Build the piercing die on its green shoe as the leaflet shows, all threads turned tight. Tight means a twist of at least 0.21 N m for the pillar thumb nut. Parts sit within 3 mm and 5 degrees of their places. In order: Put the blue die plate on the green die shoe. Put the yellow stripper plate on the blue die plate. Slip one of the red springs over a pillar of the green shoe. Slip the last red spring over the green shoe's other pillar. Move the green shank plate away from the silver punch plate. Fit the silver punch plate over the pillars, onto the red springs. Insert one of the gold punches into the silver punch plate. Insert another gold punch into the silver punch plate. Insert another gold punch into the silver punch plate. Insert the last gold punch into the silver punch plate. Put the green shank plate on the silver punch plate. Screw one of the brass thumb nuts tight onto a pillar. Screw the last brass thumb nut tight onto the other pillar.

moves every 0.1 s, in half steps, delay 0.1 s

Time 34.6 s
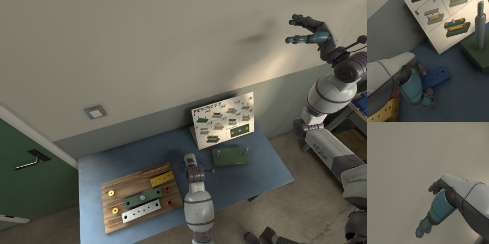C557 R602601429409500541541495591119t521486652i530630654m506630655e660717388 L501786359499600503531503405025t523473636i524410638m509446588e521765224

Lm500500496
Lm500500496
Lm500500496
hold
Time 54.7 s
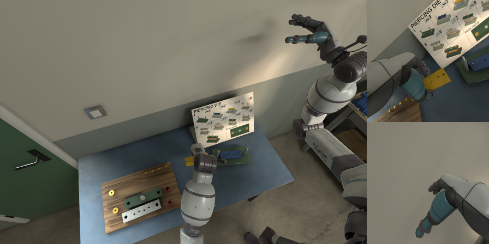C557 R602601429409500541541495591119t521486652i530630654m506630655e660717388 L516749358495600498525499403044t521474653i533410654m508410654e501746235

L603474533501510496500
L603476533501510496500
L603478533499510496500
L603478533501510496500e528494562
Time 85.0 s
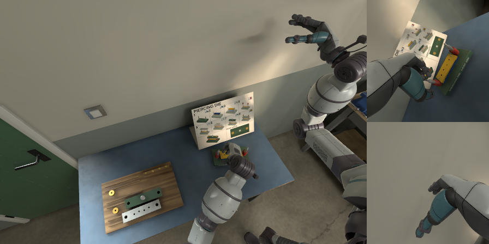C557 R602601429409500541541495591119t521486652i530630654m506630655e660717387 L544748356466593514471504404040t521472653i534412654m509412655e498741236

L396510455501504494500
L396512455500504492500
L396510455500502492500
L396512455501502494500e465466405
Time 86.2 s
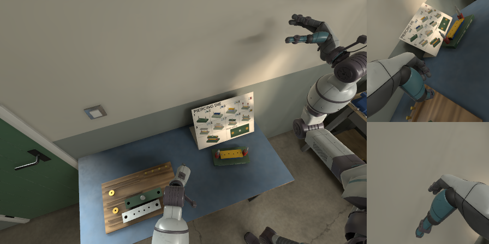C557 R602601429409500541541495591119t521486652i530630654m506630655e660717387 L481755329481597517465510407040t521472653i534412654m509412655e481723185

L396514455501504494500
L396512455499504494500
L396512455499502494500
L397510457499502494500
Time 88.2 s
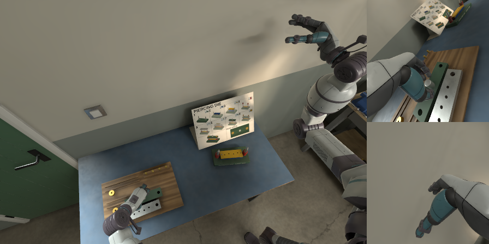C557 R602601429409500541541495591119t521486652i530630654m506630655e660717387 L433770307494598517462514409040t521472653i534412654m509412655e481720180

L499514504
hold
hold
L500500498t500498500i500501500m500502500
Lt500495500i500504500m500505500
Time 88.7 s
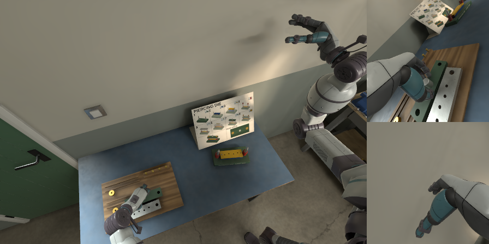C557 R602601429409500541541495591119t521486652i530630654m506630655e660717387 L433772308494598517462514409040t521472653i534412654m509412655e481720181

Lm500505500
Lt500496500i500504500m500505500
Lt500496500i500504500m500505500
Li500504500m500505500
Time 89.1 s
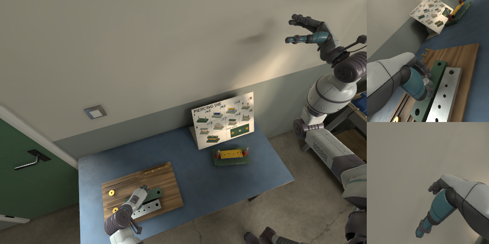C557 R602601429409500541541495591119t521486652i530630654m506630655e660717387 L433772308494598517462514409030t521467653i534416654m509417655e481720181

Lt500497500i500504500m500505500
Lt500496500i500504500m500505500
Lt500496500i500504500m500505500
Lt500496500i500504500m500501500
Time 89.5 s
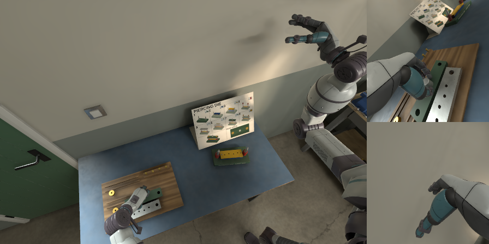C557 R602601429409500541541495591119t521486652i530630654m506630655e660717387 L433772308494598517462514409021t522463653i534421654m509423655e481720181

Lt500501500i500504500
Li500502500
Lt501487496i499505498m499508497
Lt502475492i498509497m499513495
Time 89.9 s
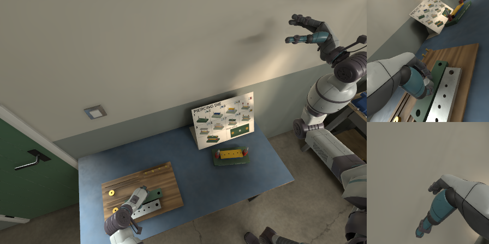C557 R602601429409500541541495591119t521486652i530630654m506630655e660717387 L433772308494598517462514409020t522464653i534424655m509424655e481720181

Lt501481495i499506498m499509497
Lt501480494i498508497
Lt502477493i498510497m500508497
Lt502474491i498512496m500509496
Lt502470489i498513496m500511495
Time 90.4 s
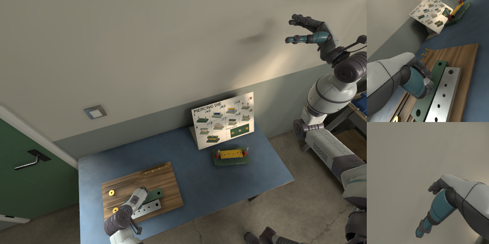C557 R602601429409500541541495591119t521486652i530630654m506630655e660717387 L433772307494598517462514409014t522460653i534424654m509428654e481720181

Lt503466486i497516494m499513493
L500496502
L500494500
L500488500
L500482502
L500472502
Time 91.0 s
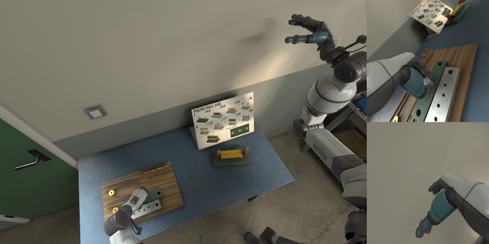C557 R601601429409500541541495591119t521486652i530630654m506630655e660717387 L433772307494598517462513409013t522459653i534424654m508428653e481720180

L499466504500500500500
L491468510494500499500
L483470521490500498500
L473478528485502494500
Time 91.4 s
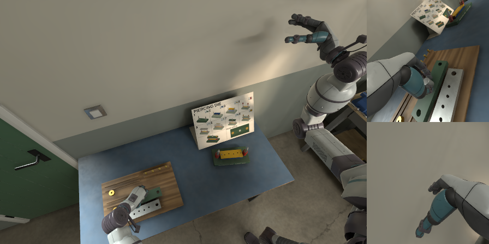C557 R601601429409500541541495591119t521486652i530630654m506630655e660717387 L431769309495599513462510408013t523459653i534423654m508428653e479719185

L467482533485502494500
L472490530485502494500
L480494524486502497500
L488496514
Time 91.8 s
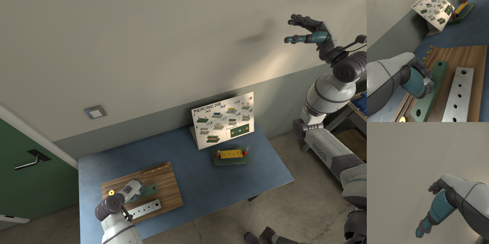C557 R601602430409500541541495591119t521486652i530630654m506630655e660717387 L425768315499600503461502408013t523459653i534423654m508428653e476716200

L497502505496500499500
L500506500
L502508499e500502500
Le499500496
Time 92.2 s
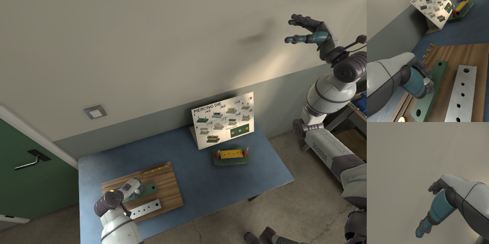C557 R601601429409500541541495591119t521486652i530630654m506630655e660717387 L424771316500600501460501408013t523459653i534423654m508428653e476716203

hold
hold
L502498500
L502500500
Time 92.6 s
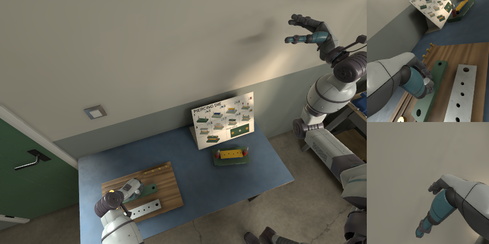C557 R601601429409500541541495591119t521486652i530630654m506630654e660717388 L424772316500600501461501408013t523459653i534423654m508428653e476716203

L502502500
L502504500
hold
hold
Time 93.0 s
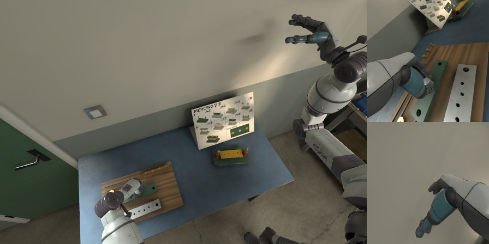C557 R602601429409500541541495591119t521486652i530630654m506630655e660717387 L425772315500600502461501408013t523459653i534424654m508429653e476717203

L500490500500500500500
hold
L500492502
hold
hold
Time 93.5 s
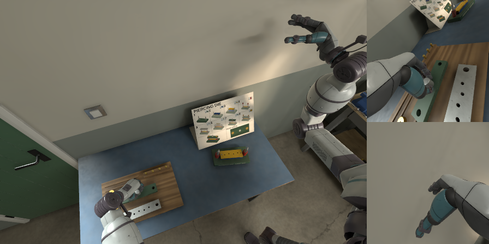C557 R601601429409500541541495591119t521486652i530630654m506630655e660717388 L424772316500600502460502408013t523459653i534424654m508428653e476717203

hold
L502490500
hold
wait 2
L502498499t502470489i498515495m500512495
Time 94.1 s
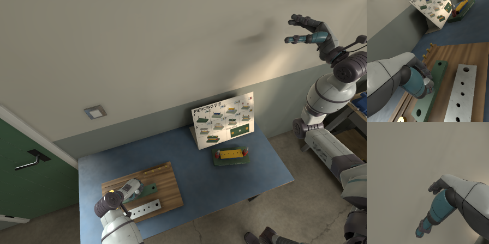C557 R601601429409500541541495591119t521486652i530630654m506630655e660717388 L424771316500600502460501408013t523459653i534423654m508428653e476717203

Lt501486496i499507498m500506498
Lt500500499i499500500m500499500
Lt500501500i499499500
L500500500
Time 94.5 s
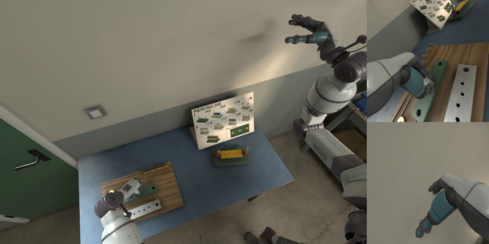C557 R602601429409500541541495591119t521486652i530630654m506630655e660717387 L424771316500600502461502408017t523462653i534422655m508427654e476717203

L500500500t500499500i500499500m500499500
Lt500500499i500498500m500498500
Lt500505500i500494500m500492500
Lt499507500i500493500m500489500
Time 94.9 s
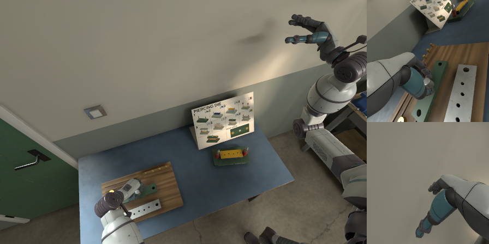C557 R602602429409500541541495591119t521486652i530630654m506630655e660717387 L424771316500600502461501408021t523463653i534419655m508424654e476717203

Li500496500m501491501
Lt499501500i500501500m501497501
L500484500t499501500i500499500m501498501
L500462498i499500500
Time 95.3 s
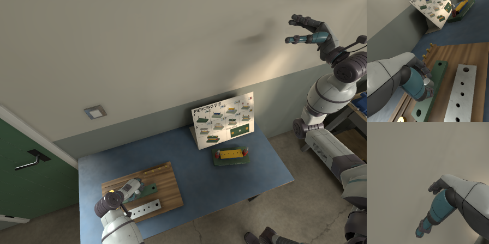C557 R602602429409500541541495591119t521486652i530630654m506630655e660717387 L425771316500600502461501408031t522468653i534416655m509416655e476717203

L501444494500494500500t500504500i500496500m500496500
L506444485500486500500t500507500i500493500m500493500
L508460475498476500500t500510500i500490500m500490500
L510478467500470500500t500511500i500489500m500489500
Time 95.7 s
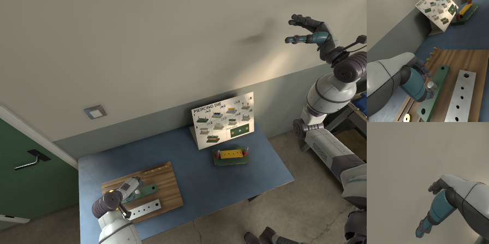C557 R602602429409500541541495591119t521486652i530630654m506630655e660717387 L425761313499600501469501405045t521474653i534409655m509409655e475713196

L511490464500466500500t500510500i500491500m500491500
L511494462500464500500
L513494462500464498500
L513494462500464498500e508482430
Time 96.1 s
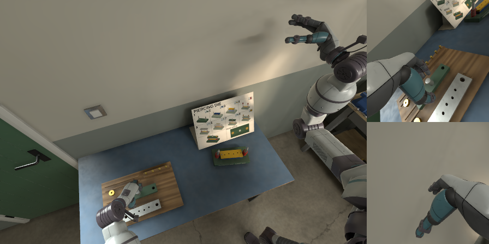C557 R602601429409500541541495591119t521486652i530630654m506630655e660717387 L428759305499600500494500400063t521484653i534400655m509400655e477712182

L513492464500464500500
L513492464500464500500
L513498464500464498500
L510502467500464498500
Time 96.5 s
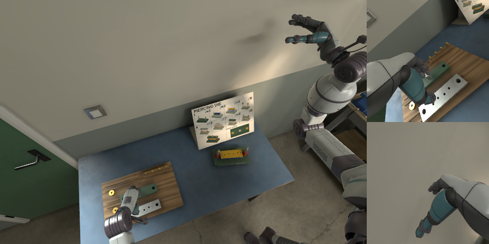C557 R602601429409500541541495591119t521486652i530630654m506630654e660717387 L430758298499600500520500402064t521484653i534400655m509400655e479709169

L509522471500470500500
L508546477500478500500
L506558485
L502552492500496500500
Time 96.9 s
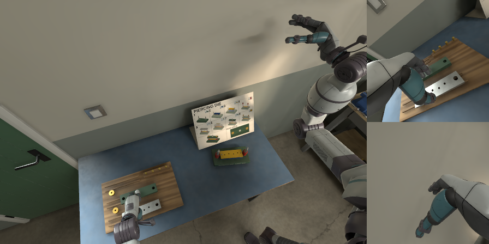C557 R602601429409500541541495591119t521486652i530630654m506630655e660717387 L432765293500600500536500407064t521484653i534400655m509400655e481709163

L500534498
L502518500
hold
hold
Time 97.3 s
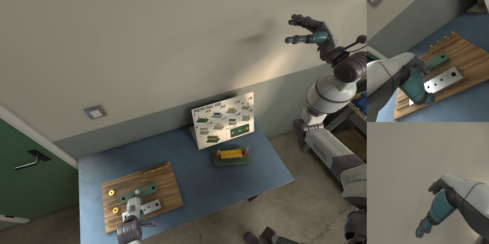C557 R602601429409500541541495591119t521486652i530630654m506630655e660717388 L432770293499600500536500407064t521484653i534400655m509400655e482711163

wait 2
L498514501498500500500
L498526501
L500532500
L500526500
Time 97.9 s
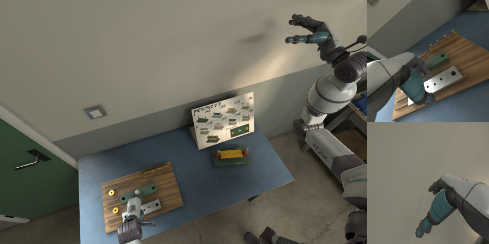C557 R602601429409500541541495591119t521486652i530630654m506630655e660717388 L432773293500600499536499407064t521484653i534400655m509400655e482713164

L500524500
L500522500
L500516498
L500506500
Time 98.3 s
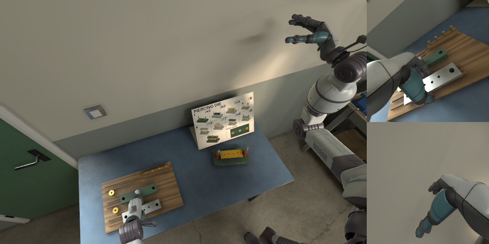C557 R602601429409500541541495591119t521486652i530630654m506630655e660717388 L432778293500600499536499407064t521484653i534400655m509400655e483714164

hold
Lt500496500i500502500m500502500
Lt500493500i500505500m500506500
Lt500490500i500509500m500509500
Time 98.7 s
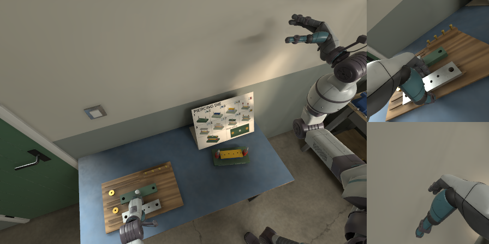C557 R602601429409500541541495591119t521486652i530630654m506630655e660717388 L432778293500600499536499407061t521482653i534401655m509401655e483714164

Lt500489500i500511500m500511500
Lt500490500i500511500m500511500
Lt500502500i500501500m500501500
Lt501488497i499506498m499506497
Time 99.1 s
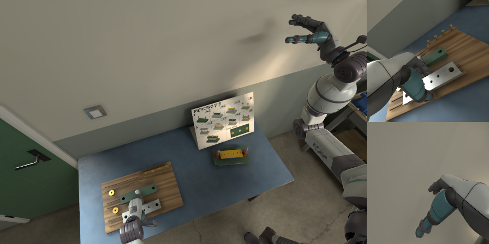C557 R602601429409500541541495591119t521486652i530630654m506630655e660717387 L432778293500600499536500407046t521476654i534410655m509409656e483714164

Lt502474494i498512497m499512495
Lt503464490i498517496m499517494
hold
Lt504464490i499519496m499519494
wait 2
L500480500
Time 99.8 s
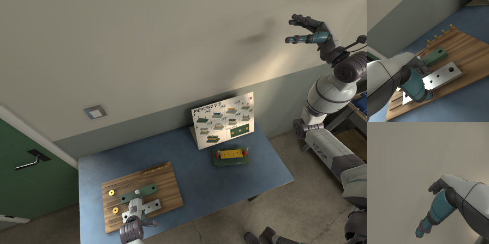C557 R602601429409500541541495591119t521486652i530630654m506630655e660717388 L432779293500600499536499407044t521474653i534410655m509410654e483714164

L503460503
L510444509500500500500
L521440513
L540446524500502500500e490486506
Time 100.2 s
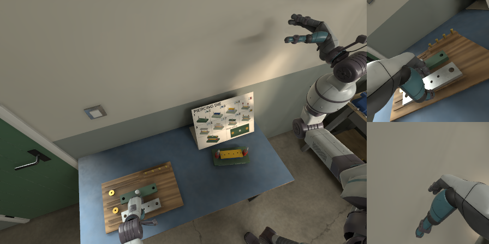C557 R601601429409500541541495591119t521486652i530630654m506630655e660717388 L434771294500600499536499407044t521474653i534410655m509410655e482712164

L556454534500504500500e491492510
L573466546500506500500e495506519
L588474554500506500500e497516528
L595474558500506500500e498520534
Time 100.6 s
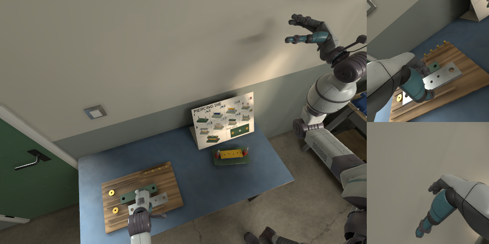C557 R601601429409500541541495591119t521486652i530630654m506630655e660717388 L447765303500600499533499406044t521474653i534410655m509410655e481713168

L599474559500506500500e497522540
L597474558500506500500e497524547
L597476558500506498500e498526551
L595474558500506498500e499526555
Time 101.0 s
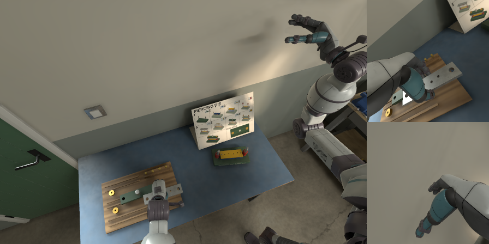C557 R601601429409500541541495591119t521486652i530630654m506630655e660717388 L467761315499600499529499404044t522474653i534410655m509410655e481718177

L595474558500506498500e498524561
L597476558500506500500e499526566
L597476558500506500500e502526570
L597472558500506500500e505524575
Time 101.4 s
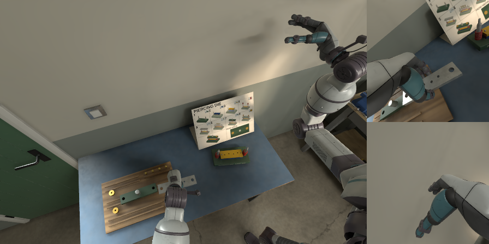C557 R601601429409500541541495591119t521486652i530630654m506630655e660717388 L486757327500600499526499403044t522474653i534410655m509410655e481724190

L597474558500506500500e506524578
L597474558500506500500e509522582
L597476558500506500500e511522585
L595474558500506500500e512518587
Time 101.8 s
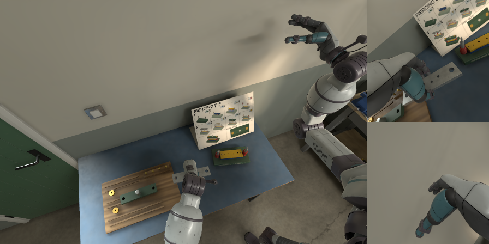C557 R601601429409500541541495591119t521486652i530630654m506630655e660717387 L506753339499600499522499402044t522474653i534410655m509410655e483729206

L595476558500506500500e515518590
L595472558500506498500e519514593
L597474558500506498500e523512594
L595474558500506500500e527508595
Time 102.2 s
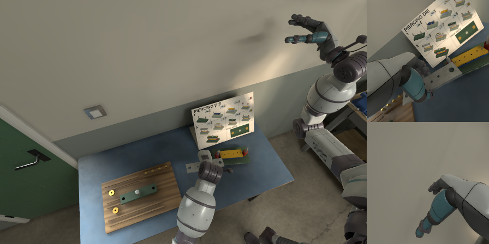C557 R601601429409500541541495591119t521486652i530630654m506630655e660717388 L525749350500600499518499402044t522474653i534410655m509410655e487732225

L597476558500506500500e531506596
L597472558502506500500e533502596
L598474556500506500500e537502595
L596474556500506500500e541498594
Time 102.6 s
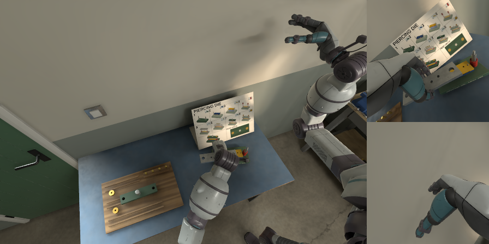C557 R601602429409500541541495591119t521486652i530630654m506630655e660717388 L545746362500600499514499401044t522474653i534410655m509410655e494733245

L593474557502506500500t502464489m500518494e542494590
L584486551502506500500e542498576
L572502542e539504559
L545518525500502500500e528510529
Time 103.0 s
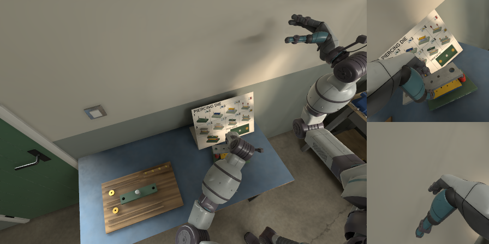C557 R602602430409500541541495591119t521486652i530630654m506630655e660717388 L562744373500600499510499401044t521474653i534411655m510410655e503733261

L522528511e515514506
L504522501e504512493
Le499506494
L500496498
